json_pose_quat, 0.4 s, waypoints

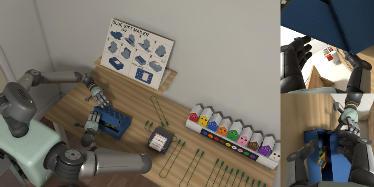R 471 -9 889, 77 47 -42, 49 -2 87, 54, tips 0 -34 145, 23 33 146, 0 37 146, -23 31 142. L 609 -9 881, -29 -92 -28, 51 10 -86, 80, tips 0 50 145, 23 -48 147, 0 -48 147, -23 -48 146. Base. Camera -225 -721 2243, 57 32 -75, 52 -85 3
{"right": {"position": [0.471, -0.009, 0.889], "rotation": [0.196, 0.509, 0.673, 0.499], "gripper": 0.054, "thumb": [0.000, -0.034, 0.145], "index": [0.023, 0.033, 0.146], "middle": [0.000, 0.037, 0.146], "ring": [-0.023, 0.031, 0.142]}, "left": {"position": [0.609, -0.009, 0.881], "rotation": [0.049, 0.303, 0.739, -0.600], "gripper": 0.080, "thumb": [0.000, 0.050, 0.145], "index": [0.023, -0.048, 0.147], "middle": [0.000, -0.048, 0.147], "ring": [-0.023, -0.048, 0.146]}, "base": [0.000, 0.000, 0.000]}

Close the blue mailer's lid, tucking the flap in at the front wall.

{"right": {"position": [0.472, -0.011, 0.885], "rotation": [0.185, 0.504, 0.676, 0.504], "gripper": 0.053, "thumb": [0.000, -0.036, 0.145], "index": [0.023, 0.035, 0.146], "middle": [0.000, 0.035, 0.147], "ring": [-0.023, 0.036, 0.146]}, "left": {"position": [0.609, -0.011, 0.881], "rotation": [0.054, 0.307, 0.740, -0.596], "thumb": [0.000, 0.051, 0.144], "index": [0.023, -0.048, 0.146], "middle": [0.000, -0.047, 0.147]}}
